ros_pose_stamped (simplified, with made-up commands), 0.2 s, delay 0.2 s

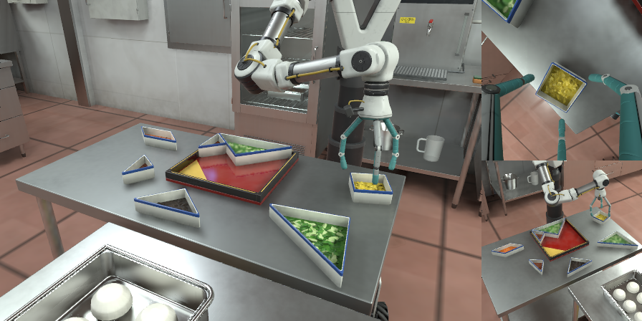R 478 -33 72, 13 4 -99, -99 7 -12, 130, tips 0 -71 199, 62 35 199, -62 36 199. Base. Camera 1389 -301 531, -90 -8 -44, -8 100 -1
pose: {position: {x: 0.4784, y: -0.0330, z: 0.0721}, orientation: {x: -0.683, y: 0.728, z: -0.028, w: 0.061}}
gripper: {position: 0.1296}
thumb: {thumb_x: 0.0000, thumb_y: -0.0713, thumb_z: 0.1991}
index: {index_x: 0.0617, index_y: 0.0351, index_z: 0.1992}
middle: {middle_x: -0.0616, middle_y: 0.0359, middle_z: 0.1995}
base: {forward: 0.0000, left: 0.0000, turn_left: 0.000}

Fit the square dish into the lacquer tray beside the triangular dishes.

pose: {position: {x: 0.4816, y: -0.0302, z: 0.0388}, orientation: {x: -0.684, y: 0.729, z: 0.001, w: -0.002}}
gripper: {position: 0.1299}
thumb: {thumb_x: 0.0000, thumb_y: -0.0715, thumb_z: 0.1991}
index: {index_x: 0.0621, index_y: 0.0352, index_z: 0.1992}
middle: {middle_x: -0.0617, middle_y: 0.0359, middle_z: 0.1991}
base: {forward: 0.0000, left: 0.0002, turn_left: 0.000}
